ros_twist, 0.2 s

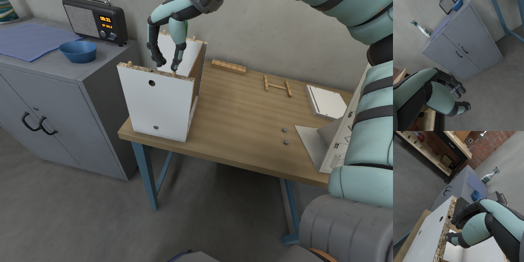R 488 -155 225, -1 0 -100, 83 56 -1, 18, tips 14 24 105, 20 54 105, 6 54 105. L 372 657 66, -1 1 -100, -95 32 1, 16, tips 12 -25 105, 20 -54 105, 5 -54 105. Base. Head -30 35. Camera 204 -42 368, 53 -41 -74, -48 -87 13

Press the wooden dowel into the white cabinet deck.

right_twist: {linear: {x: -0.005, y: -0.003, z: 0.122}, angular: {x: -0.02, y: 0.02, z: -0.08}}
right_gripper: {position: 0.021}
right_thumb: {thumb_x: 0.000, thumb_y: 0.000, thumb_z: 0.000}
right_index: {index_x: 0.000, index_y: 0.000, index_z: 0.000}
right_middle: {middle_x: 0.000, middle_y: 0.000, middle_z: 0.000}
left_twist: {linear: {x: 0.004, y: 0.000, z: -0.001}, angular: {x: 0.00, y: 0.00, z: 0.00}}
left_gripper: {position: 0.016}
left_thumb: {thumb_x: 0.000, thumb_y: 0.000, thumb_z: 0.000}
left_index: {index_x: 0.000, index_y: 0.000, index_z: 0.000}
left_middle: {middle_x: 0.000, middle_y: 0.000, middle_z: 0.000}
cmd_vel: {linear: {x: 0.000, y: 0.000}, angular: {z: 0.00}}
head: {pan: 0.00, tilt: 0.00}
